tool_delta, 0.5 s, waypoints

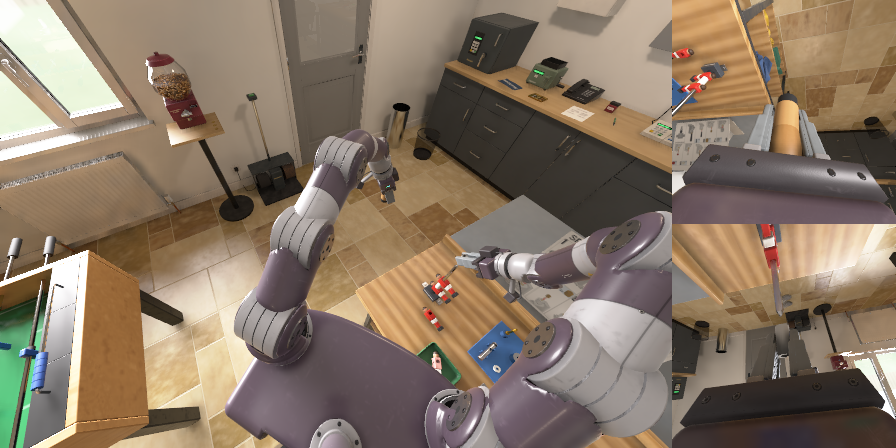R 402 657 350, -32 77 55, -87 -1 -50, 18. L 196 631 598, 34 94 6, -17 0 99, 31. Base. Camera 958, 0 80 60, 100 0 0

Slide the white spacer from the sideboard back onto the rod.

R551501562500500500482 L500499500500500500490 B500500500
